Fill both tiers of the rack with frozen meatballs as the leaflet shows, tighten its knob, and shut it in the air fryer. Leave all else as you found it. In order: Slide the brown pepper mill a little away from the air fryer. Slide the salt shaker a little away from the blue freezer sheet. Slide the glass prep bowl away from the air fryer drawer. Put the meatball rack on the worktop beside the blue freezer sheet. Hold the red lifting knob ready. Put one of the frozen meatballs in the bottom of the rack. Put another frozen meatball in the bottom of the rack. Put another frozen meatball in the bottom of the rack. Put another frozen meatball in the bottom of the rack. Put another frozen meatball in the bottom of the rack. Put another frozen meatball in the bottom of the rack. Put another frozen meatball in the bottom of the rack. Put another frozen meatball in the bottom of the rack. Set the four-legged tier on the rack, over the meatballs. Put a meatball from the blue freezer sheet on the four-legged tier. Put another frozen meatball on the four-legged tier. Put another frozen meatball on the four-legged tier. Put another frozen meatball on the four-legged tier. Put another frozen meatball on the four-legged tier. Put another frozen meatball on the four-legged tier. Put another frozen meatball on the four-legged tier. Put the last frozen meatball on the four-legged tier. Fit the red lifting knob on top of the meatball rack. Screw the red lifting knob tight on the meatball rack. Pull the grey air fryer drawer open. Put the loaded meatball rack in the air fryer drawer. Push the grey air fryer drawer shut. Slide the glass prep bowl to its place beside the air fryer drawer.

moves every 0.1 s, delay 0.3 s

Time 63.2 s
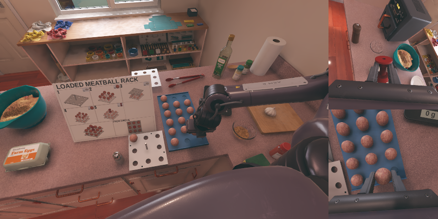C553 R535655331499596527600500503038e607557307 L342590278437567539515462591021e381555178 E477553

R451498498497502500500
R451501499497502501500
R451504499497501501500e448503513
R451507499496501501500e445498509
R452508500497501500500e445498505
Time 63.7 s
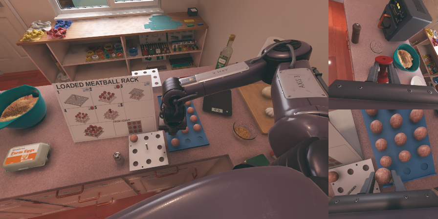C553 R508653331501598521600499500038e578557326 L342590277437567539515462591021e382555177 E477553

R460508500498501500500e455502501
R470507500498501501500
R485504499
R497500499
hold
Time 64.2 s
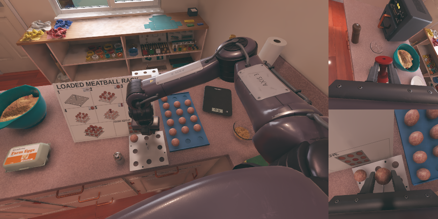C553 R483657331501599516600499498038e550558330 L343590277437568539515462591021e383555177 E477553

hold
hold
hold
R501511499
R501522499
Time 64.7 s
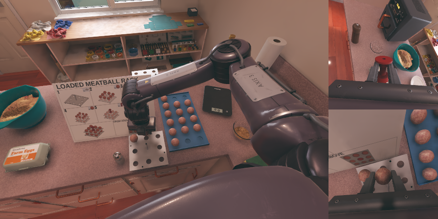C553 R480658331500599515600500498038e546559330 L343590277437567539515462591021e382555177 E477553

R502526500
R502524500500500500514
R501515500
hold
hold
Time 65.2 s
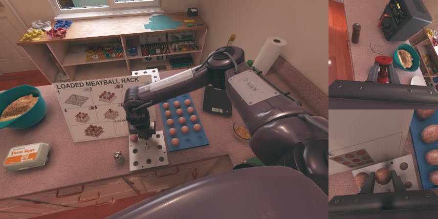C553 R480667331501599515600499498038e545563329 L343590277437568539515462591021e383555177 E477553

R502497499
R502487499
R503475499
R507466498501497501500
R513464497502493501500
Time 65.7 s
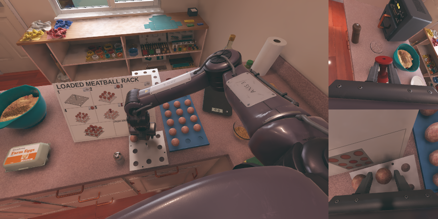C553 R480669331501599515600499498052e544565329 L343590277437568539515462591021e383555177 E477553

R521473496502488501500e524480502
R526484495502485501500
R527491495503484501500
R528494495503484501500
R527497495503484501500
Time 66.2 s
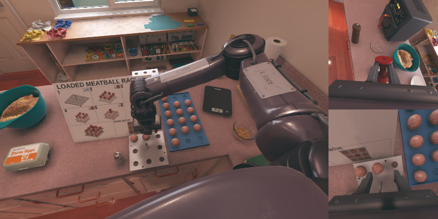C553 R486653330497598517599501511052e553556330 L343590277437568539515462591021e383555177 E477553

R527500495503483501500
R527502494503483501500
R528504494503484501500
R528507494503484501500
R527509494503484502500
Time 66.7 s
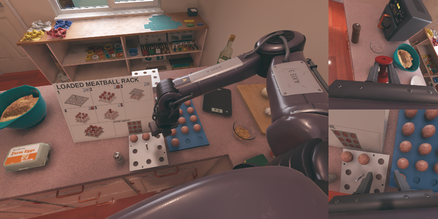C553 R501652328489597521591501542052e572553328 L342590277437568539515462591021e382555177 E477553

R523509494502487501500
R518507496502490501500
R510504498501494501500
R503501499
hold
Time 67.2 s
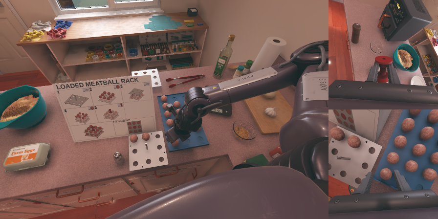C553 R513656325481596522576500565052e592554319 L342590277437567539515462591021e382555177 E477553

hold
R501509499
R502518499
R503523499
R501524499e494515502
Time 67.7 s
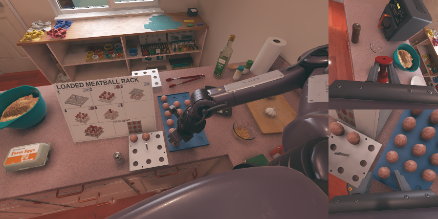C553 R515657325480595522573500568052e596555317 L342590277437568539515462591021e382555177 E477553

R501523499
R501519500501500500500
R501511499
R501503499500500500500
hold
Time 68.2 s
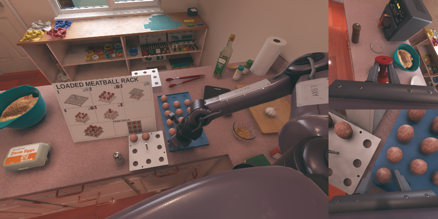C553 R515669324480596522574500568052e593561318 L342590277437568539515462591021e382555177 E477553

R501499500500500500482
hold
hold
hold
hold
hold
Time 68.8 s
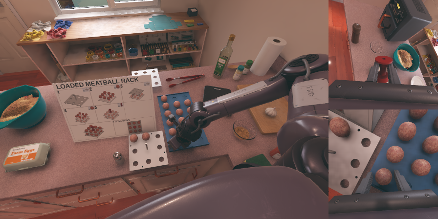C553 R515671324480596522573499568052e592562319 L342590277437567539515462591021e382555177 E477553

R501498499
R501487499
R500474499
R494464498500498500500
R486460495499495499500
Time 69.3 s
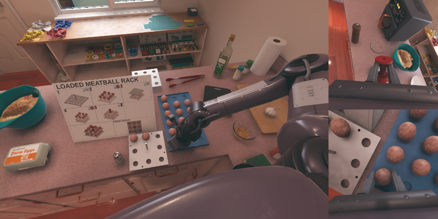C553 R515670324481596522573499568038e592562318 L342590277437568539515462591021e382555177 E477553

R474464493498492498500
R463472492498490497500e457485522
R457482491498488496500
R454490489498487496500
R453497488498486496500
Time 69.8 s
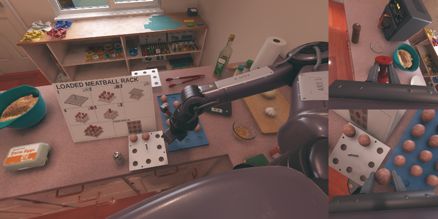C553 R506652322480596518567500574038e590555321 L342590277437567539515462591021e382555178 E477553

R455503488498486497500
R457512489498487498500
R460519491498489498500
R468520492498491498500
R476516494499493499500e467507496
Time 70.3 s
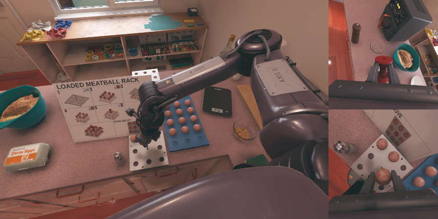C553 R481650317484598510546498589038e561553330 L343590277437568539515462591021e383555177 E477553

R488508497500496500500
hold
hold
R503499500500500500500
R501501500
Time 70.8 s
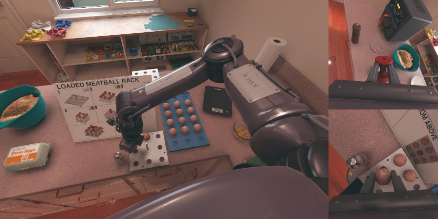C553 R467658314486599506534499594038e542558329 L343590277437568539515462591021e383555177 E477553

R501507500
R501514499
R502518499
R502518499500499500500
R502517499
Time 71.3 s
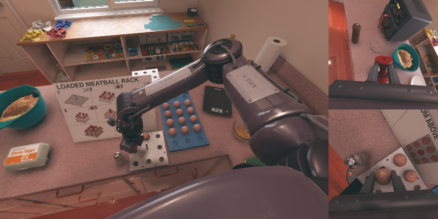C553 R467660314486599506534499594038e541558329 L343590277437568539515462591021e383555177 E477553

R502516499499500500514
R502509499
hold
R501499500
hold
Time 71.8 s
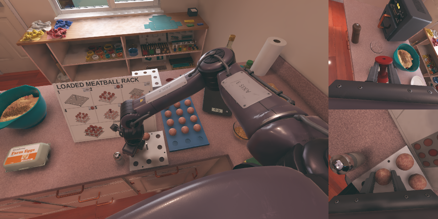C553 R468670314487599504533500594038e540564328 L343590277437568539515462591021e383555177 E477553

hold
R501497499
R501486499
R503473500501501500500
R511464504501504500500
R520461508501508501500
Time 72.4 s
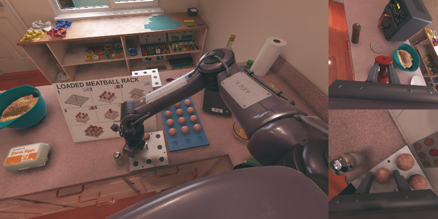C553 R468670314486599504533500594052e540564328 L343590277437568539515462591021e383555177 E477553

R530467513501513502500
R538476516502516502500
R540483517502518502500
R540488517502518501500e538491496 Le498499502
R540493517502517501500e536492494
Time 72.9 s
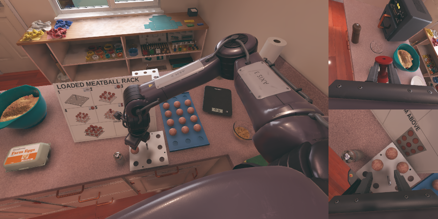C553 R475652317485599508544499590052e552555330 L343590277437568539515462591021e383555177 E477553

R540497516502517502500
R540499517502518502500
R541501517502518502500
R541505517502517502500
R541510517502517501500
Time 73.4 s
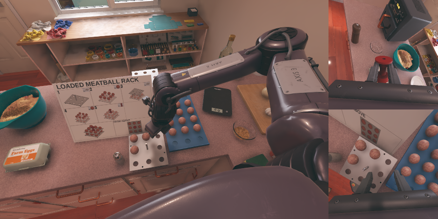C553 R497646327486598517571498570052e574551327 L342590277437568539515462591021e382555177 E477553

R540515517502518501500
R539518516502517502500
R534517514502514502500
R527513510502511501500
R515507505501507500500
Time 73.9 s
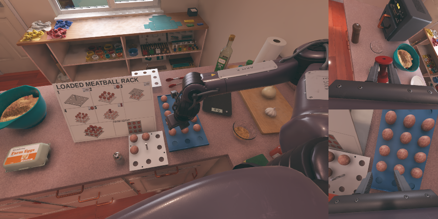C553 R518651337490596524591499542052e593554318 L342590277437567539515462591021e382555177 E477553

hold
R500499500
hold
hold
hold
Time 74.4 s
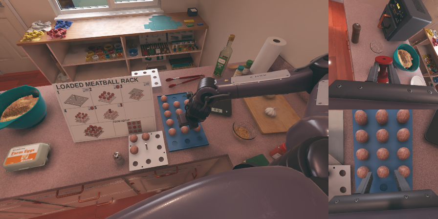C553 R529657342493596528597500525052e601556313 L342590277437567539515462591021e382555177 E477553

R501508499
R501517499501500501500e495503504
R501523499
R501524500
R501523499
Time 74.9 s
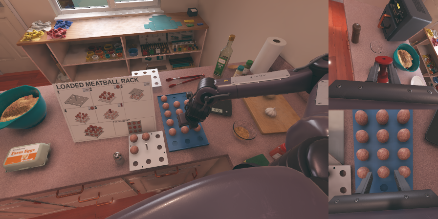C553 R529658342493596528597500525052e600557313 L342590277437567539515462591021e382555177 E477553

R500519499
R501511499
hold
hold
R501499499500500500482
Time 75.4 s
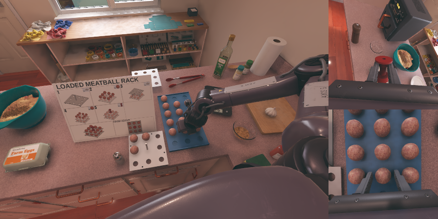C553 R529670342493596529597500525052e597560315 L342590277437568539515462591021e382555177 E477553

hold
hold
hold
hold
hold
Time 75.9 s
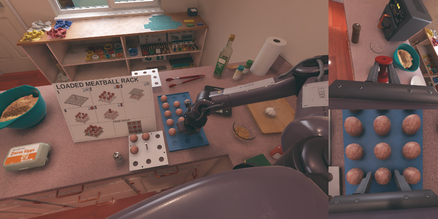C553 R529671342493596529597500525052e597561316 L342590277437567539515462591021e382555177 E477553

R501497499
R501486499
R499475499501499500500
R489469497501496500500
R477471494500493500500
R463482491499489500500e474495518
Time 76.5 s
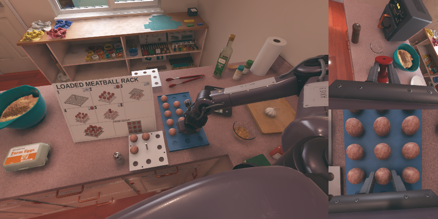C553 R529669342493596529597500525038e598560315 L342590277437568539515462591021e382555177 E477553

R454494490500486500500e463498523
R450499489500484500500e460501523
R452500488500484500500e459502519
R460500489500487500500
R470499491500490501500
